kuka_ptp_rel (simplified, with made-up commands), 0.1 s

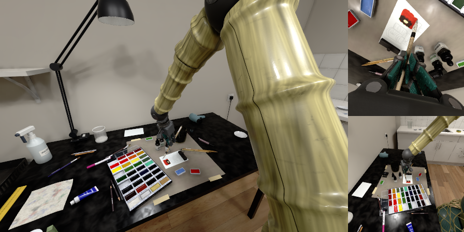R joints 150 1 9 109 -39 -40 98, 737 -213 107, 17 -30 -94, 87 49 0, 10. Torso joints 428. Base. Camera 138 -30 560, 86 -29 -42, -32 -95 0

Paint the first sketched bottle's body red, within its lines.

PTP_REL {A1 0.56, A2 -0.23, A3 -0.76, A4 1.30, A5 -0.47, A6 1.37, A7 0.42}
GRIP(0.1)
